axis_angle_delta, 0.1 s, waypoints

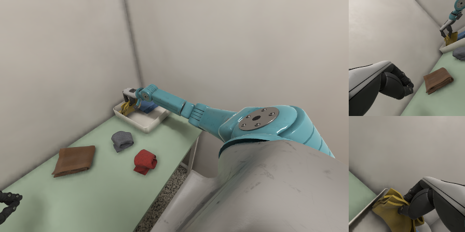R 705 -366 907, 46 4 -89, 88 7 46, 4, tips 15 30 125, 21 49 125, 8 49 126. L 513 139 964, 48 -20 -85, -78 33 -52, 0, tips 14 -41 124, 21 -51 126, 4 -50 125. Base. Head -52 44. Camera 118 -65 1368, 44 -57 -69, -79 -62 0

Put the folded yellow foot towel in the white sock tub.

right position: -2.2 -0.4 -2.5; rotation: 0.24 -0.97 0.03 1.0; gripper: 0.0; thumb: 0.3 3.7 -1.6; index: -0.2 -2.2 -1.1; middle: -0.3 -1.1 -0.6
left position: 0.0 0.1 0.1; rotation: 0.04 0.17 -0.99 0.7; thumb: 0.2 -0.2 0.0; index: 0.0 0.2 -0.1; middle: 0.0 0.1 -0.1
base: 0.0 0.0 0.0
head: 0.2 0.0
